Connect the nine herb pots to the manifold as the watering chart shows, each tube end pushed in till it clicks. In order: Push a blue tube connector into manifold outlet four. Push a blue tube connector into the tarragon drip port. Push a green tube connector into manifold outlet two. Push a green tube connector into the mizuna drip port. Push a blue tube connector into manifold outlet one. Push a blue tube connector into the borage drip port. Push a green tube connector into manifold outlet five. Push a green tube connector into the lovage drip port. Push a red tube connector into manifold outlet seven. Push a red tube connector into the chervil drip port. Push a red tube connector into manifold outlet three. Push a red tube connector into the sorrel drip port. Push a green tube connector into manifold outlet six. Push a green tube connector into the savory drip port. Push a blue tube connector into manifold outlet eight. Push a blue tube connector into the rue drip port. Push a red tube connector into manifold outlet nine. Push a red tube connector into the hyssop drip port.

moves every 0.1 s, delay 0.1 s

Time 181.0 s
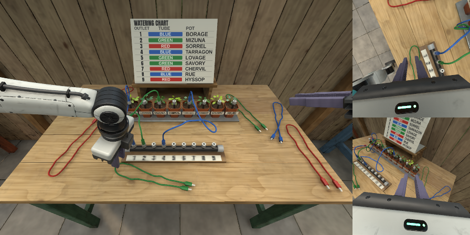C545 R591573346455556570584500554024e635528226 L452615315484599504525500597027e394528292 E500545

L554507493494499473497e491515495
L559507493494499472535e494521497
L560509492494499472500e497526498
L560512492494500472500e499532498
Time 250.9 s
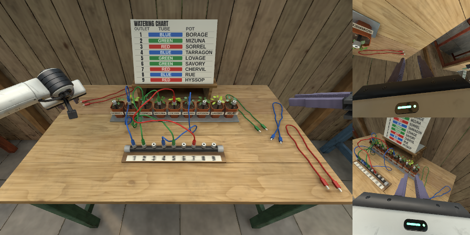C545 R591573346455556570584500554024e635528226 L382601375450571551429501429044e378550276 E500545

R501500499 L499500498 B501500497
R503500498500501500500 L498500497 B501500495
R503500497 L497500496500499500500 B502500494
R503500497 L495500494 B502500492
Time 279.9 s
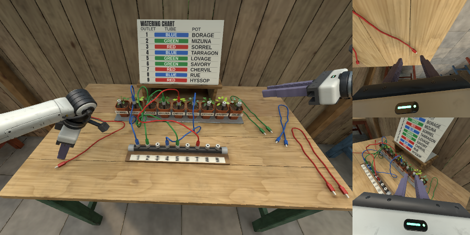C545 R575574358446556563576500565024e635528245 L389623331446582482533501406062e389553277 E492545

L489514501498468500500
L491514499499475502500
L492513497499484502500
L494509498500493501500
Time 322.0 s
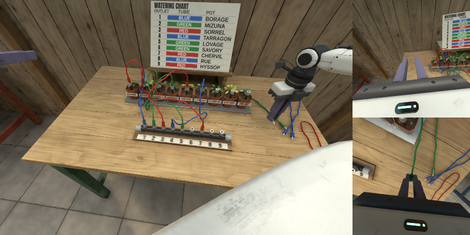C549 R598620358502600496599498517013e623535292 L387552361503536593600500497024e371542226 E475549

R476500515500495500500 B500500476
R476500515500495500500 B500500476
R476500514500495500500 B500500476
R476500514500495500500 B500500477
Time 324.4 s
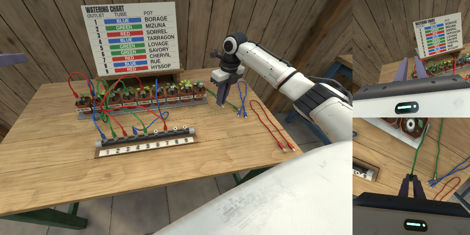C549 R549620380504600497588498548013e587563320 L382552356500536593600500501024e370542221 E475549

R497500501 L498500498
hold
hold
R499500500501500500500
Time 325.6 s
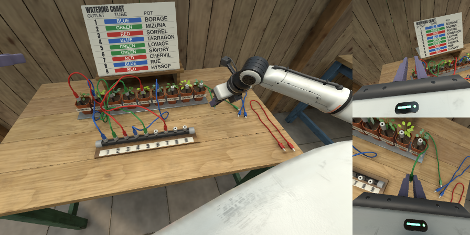C549 R538614373478582553592500539013e616556297 L382551356500536593600500501024e370542221 E475549

R486493491520503515500
R486494492519503514500
R487494492520504514500
R488492492521505513500
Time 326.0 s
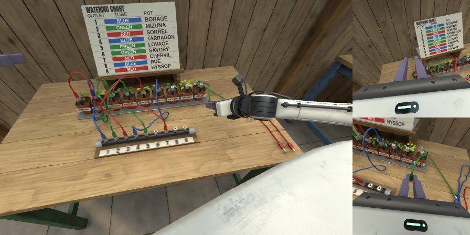C549 R532611369466557575593509536013e622552290 L382552356500536593600500501024e370542220 E475549

R488491492521506513500
R488491492522507513500
R488490491524507513500
R485488488524508513500
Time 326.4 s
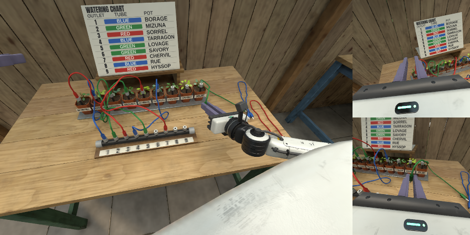C549 R527607365466522591594517530013e617578273 L382552356500536593600500501024e370542220 E475549

R478486483524509513500e458558459
R471483478523509514500e454547476
R460477472518507513500e451539482
R453474469511505510500
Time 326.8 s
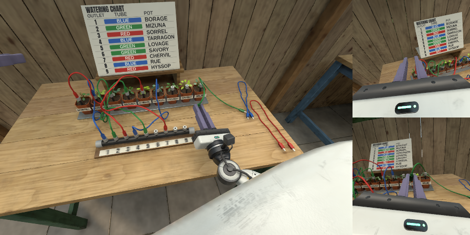C549 R511599354479485597593529524013e597600259 L382552356499536593600500501024e370542220 E475549

R449475472502502504500
R446481478494499499500e452521490
R444492487486498495500e452517508
R444505495480497491500e450512523
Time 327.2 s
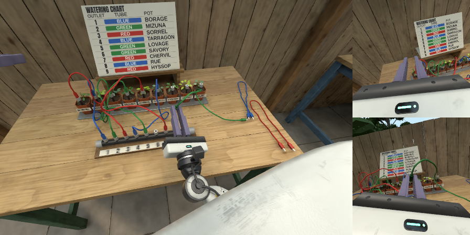C549 R491593346480494598593530521013e574610256 L382552356499536593600500501024e370542221 E475549

R453520499480497484500e456507526
R467531500484498479500e465502524
R484529500488499480500e478500517
R496521500491499484500
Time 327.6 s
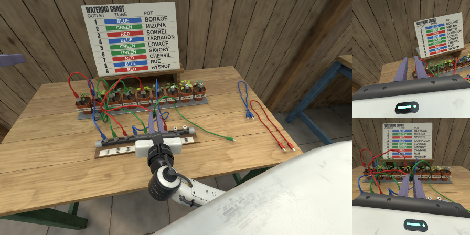C549 R476603346481523595598509517013e558612265 L382552356499536593600500501024e370542220 E475549

R500512500494499490500
R501506500497500495500
hold
hold
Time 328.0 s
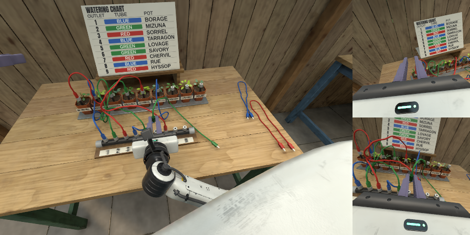C549 R476607345483531594598500518013e556612266 L382552356499536593600500501024e370542220 E475549

hold
hold
hold
hold
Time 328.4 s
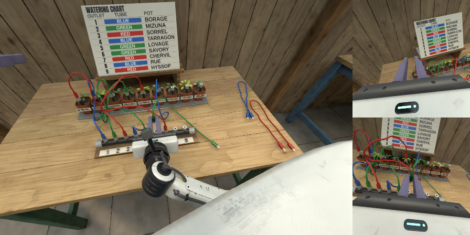C549 R476607346483531594598500518013e556612266 L382552356499536593600500501024e370542220 E475549

hold
hold
hold
hold
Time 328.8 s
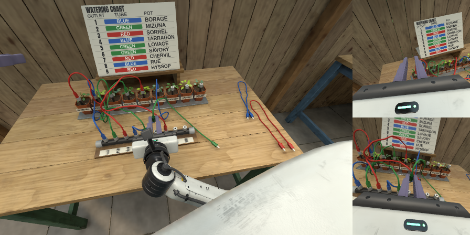C549 R476607346483531594598500518013e556612266 L382552356499536593600500501024e370542220 E475549

R500501500
R500508500
R500515500501500500500
R500520500
R500521500501500500500
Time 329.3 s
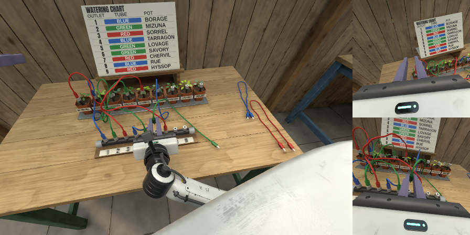C549 R476611346483530594598500517013e558612265 L382552356499536593600500501024e370542220 E475549

R500518500
R500515500
R500512500
R500510500
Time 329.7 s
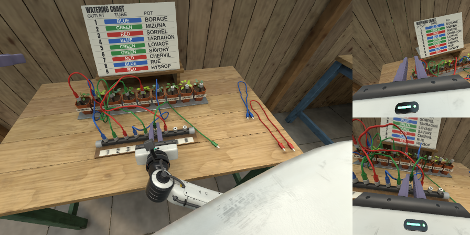C549 R476619346483529594598500517013e559612264 L382552356499536593600500501024e370542220 E475549

R500510500
R500510500
R500512500e502500503
R500513501
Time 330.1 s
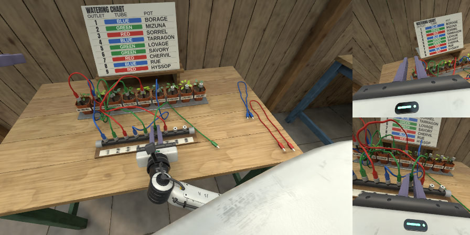C549 R476622346483528594598500517013e560612264 L382552356499536593600500501024e370542221 E475549

R500513501
R500513501
hold
hold
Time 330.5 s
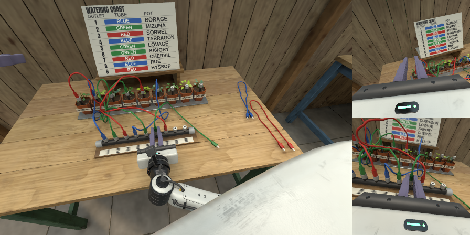C549 R476624346483527595599500517013e560612265 L382551356499536593600500501024e370542221 E475549

R500506501
R500502501
hold
R500501501
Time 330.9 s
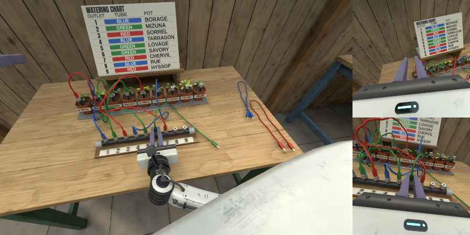C549 R476623345483528594598500518013e560612264 L382552356499536593600500501024e370542221 E475549

hold
hold
R500501501499500500515 L500488500
R500501500499500500511 L500476500
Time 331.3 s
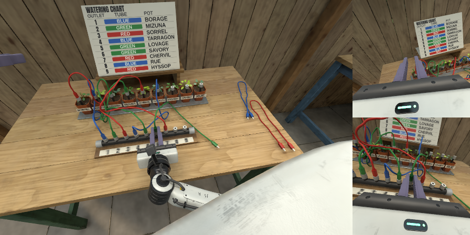C549 R476623345483529594598500518013e560612264 L382551356499536593600500501024e370541221 E475549

R501499495e502499504 L500469500
R502497488e504499503 L500468500
R503493480500500500500e506499501 L500472500
R504489477e506499504 L500480500
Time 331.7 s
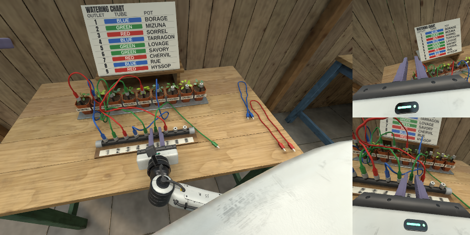C549 R477623342483530594598500518024e562611265 L382538356499536593600500501024e370536223 E475549

R504484477e505498511 L500491501
R504477481e502497516
R506466494e499496521
R509458509e497495522
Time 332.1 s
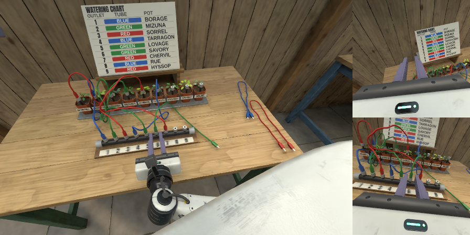C549 R478614333483529594598500518024e563610271 L382534356499536593600500501024e370535224 E475549

R513456524e500494523
R518458535e504492525
R523462540e510490527
R527465542e515487527
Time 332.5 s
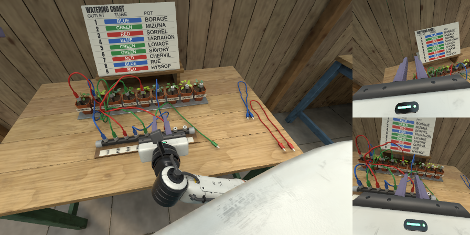C549 R485596345483530594598500518024e565607282 L382534356499536593600500501024e370535224 E475549

R529469542499498499500e522483528
R531472541496495498500e529479528
R533474538494492496500e537472528
R534477535492488494500
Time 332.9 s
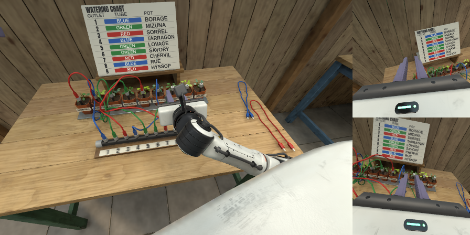C549 R498582363479534592597499523024e578597295 L382534356499536593600500501024e370535223 E475549

R535480531491485494500
R535482526490483495500e547465506 L500500500
R535485521490480495500e536477494
R535487516491477496500e525486490
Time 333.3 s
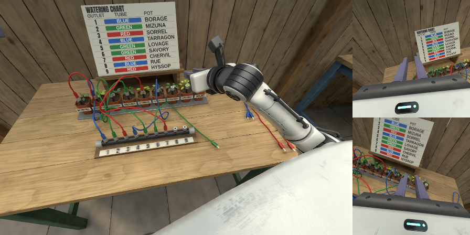C549 R514573376462548579589495546024e598583298 L382534356499536593600500501024e370535223 E475549

R536490510493474498500e522488489
R536494503495472499500e521487490
R530497496497476501500
R520501491498481502500
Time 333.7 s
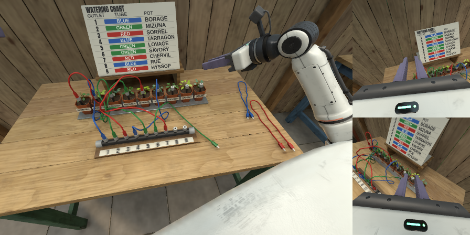C549 R531570379435556552562499579024e606578294 L382534356500536593600500501024e370535223 E475549

R510505492499488501500
R504505495
R501504497
hold
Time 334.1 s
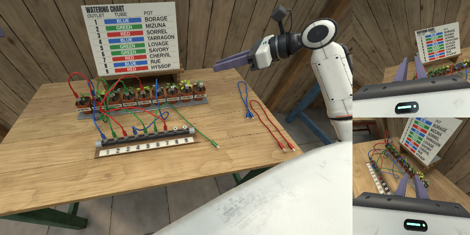C549 R534571377429556544553500585024e607578292 L382534356499536593600500501024e370535223 E475549

R500500500500500500500
hold
hold
B500500506
B500500520
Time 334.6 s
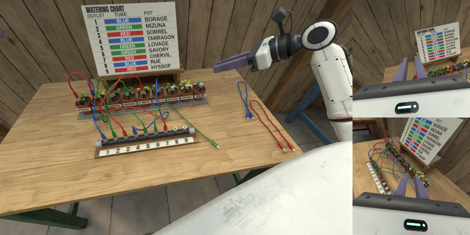C549 R534571376429556544553500585024e607578292 L382534356499536593600500501024e370535223 E475549

R499500500 L499500499 B500500537
L497500498 B500500551
R498500500 B500500558
B500500558
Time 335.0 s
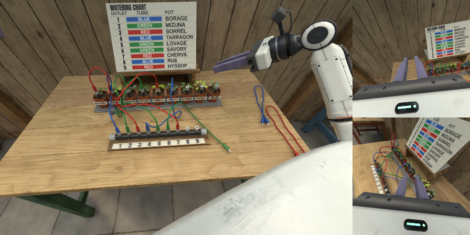C549 R534571377429556544553500585024e607578292 L381534356499536593600500501024e370535223 E475549

B500500551
B500500537
R501500500 B500500518
R502500500 L502500501
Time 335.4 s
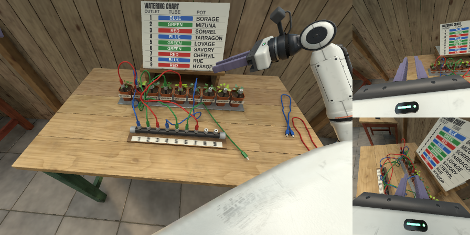C549 R534571377430556544553500585024e607578292 L381534356500536593600500501024e370535223 E475549

R503500500 L503500502
hold
L499500500
hold
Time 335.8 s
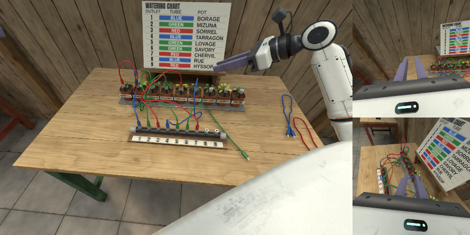C549 R534571376429556544553500585024e607578292 L382534356499536593600500501024e370535224 E475549

hold
hold
R502503497496500498500 L500488500
R504508494492501495500 L500476500
R508515488485502490500 L501468500
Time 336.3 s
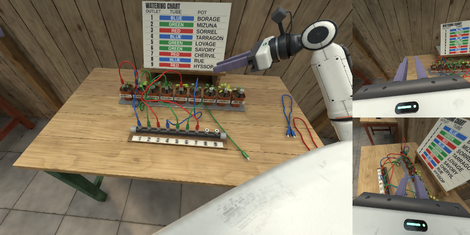C549 R535573375432561541553503585024e608576293 L382529356499536593600500501024e371533225 E475549

R513522482477502485500 L500468500
R517527477474503481500 L500473500
R519531473473505480500 L500482500
R520533471473506479500 L500490500
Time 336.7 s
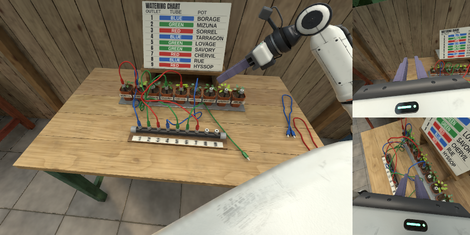C549 R541583367450584520559517579024e611562301 L382518356499536593600500501024e372528228 E475549

R521534471474505479500e490486519
R521534471476505478500e490487517
R521534471476506478500e488490517
R520534471477506477500e485495517 L500500500
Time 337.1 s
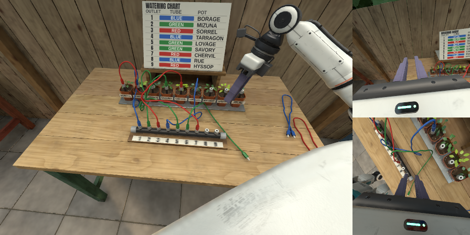C549 R550598354480597487573523565024e607556308 L382517356499536593600500501024e372528228 E475549

R520535471478505477538e483499516
R519534472480505477500e484496515
R517533473481504478500e483492516
R517532474482504478500e480493517
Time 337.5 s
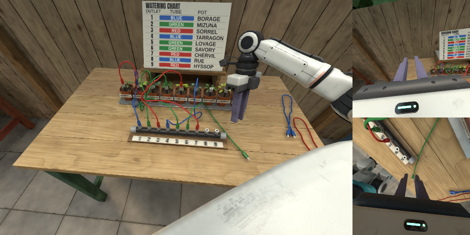C549 R558612342510590457585515551035e599554315 L382516356499536593600500501024e372528228 E475549

R516532476483504479500e476497517
R513528481488502484500e480500512
R510522486494501490500e488500507
R506514490498500495500e496500502
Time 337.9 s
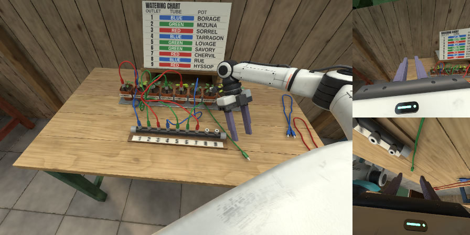C549 R565625333530572438589502545062e591554321 L382517356499536593600500501024e372528228 E475549

R502507495499500499500e499499501
R501504498
hold
hold
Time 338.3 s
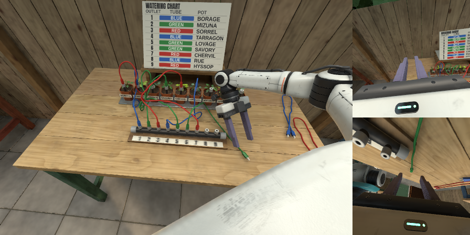C549 R566628331532570437589500545062e591553321 L382517356499536593600500501024e372528228 E475549

R503504493501499500465e505497498
R507509486501498500500e510493496
R508513484500497500500
R507515486
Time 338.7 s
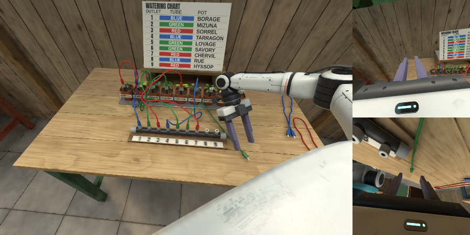C549 R568631327533571438588500547048e594552320 L382517356499536593600500501024e372528228 E475549

R505516489500499500500
R504516493
R502513496
R500510499
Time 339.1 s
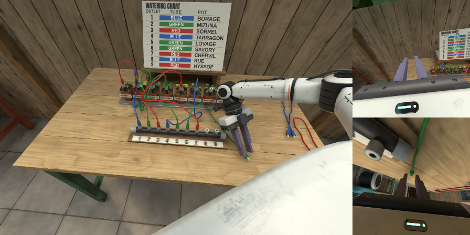C549 R570638323535571438587500548027e594554319 L382516356499536593600500501024e372528228 E475549

R500506500
R500502500500500500473
hold
hold
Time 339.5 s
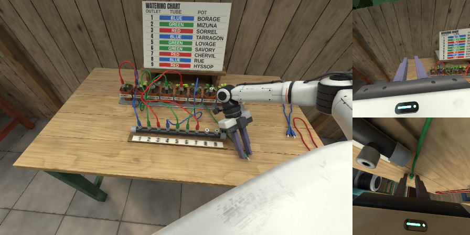C549 R570640323534571438587500549027e594555319 L382516356499536593600500501024e372528228 E475549

hold
R501500501
hold
R500499500
R500492500
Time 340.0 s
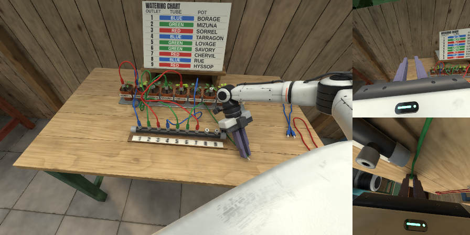C549 R570640323534571438587500548013e594555319 L382517356499536593600500501024e372528228 E475549

R500482501
R499466504503501500500
R499453508507502499500
R498447514512503497500
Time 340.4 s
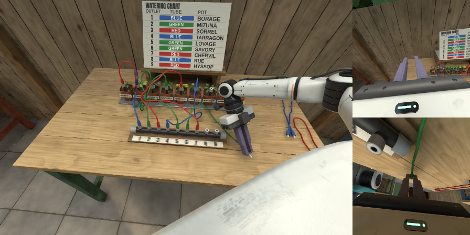C549 R570629324534573441588498548013e599549317 L382517356499536593600500501024e372528228 E475549

R497446520516504497500e514474494
R496447526519505497500
R496449531520507497500e505477498
R495453536522508497500e503478500
